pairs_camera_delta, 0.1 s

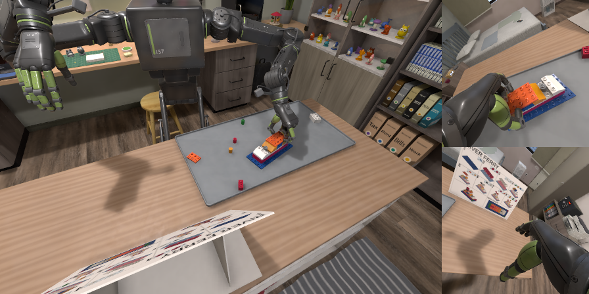R -401 -139 518, -1 70 71, 17 70 -69, 96, tips 15 -12 123, 21 106 124, 4 106 125, -13 107 122, -28 104 102. L 223 -33 787, -14 77 62, -62 -56 55, 26, tips 17 -19 107, 16 -76 107, 6 -45 63, -10 -43 56, -22 -42 51. Base. Camera 1390, 1 -70 -71

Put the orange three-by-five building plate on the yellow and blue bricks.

R: position x=+1 y=+1 z=+0 rotation rx=+0.1 ry=+0.0 rz=+0.0 | L: position x=+0 y=+0 z=+0 rotation rx=+0.3 ry=+0.0 rz=+0.1 grip=-1 thumb thumb_x=-1 thumb_y=+1 thumb_z=+0 index index_x=+0 index_y=-1 index_z=+0 middle middle_x=+0 middle_y=+0 middle_z=+0 ring ring_x=+0 ring_y=+0 ring_z=+0 little little_x=+0 little_y=+0 little_z=+0 | base forward=+0 left=+0 turn_left=+0.0
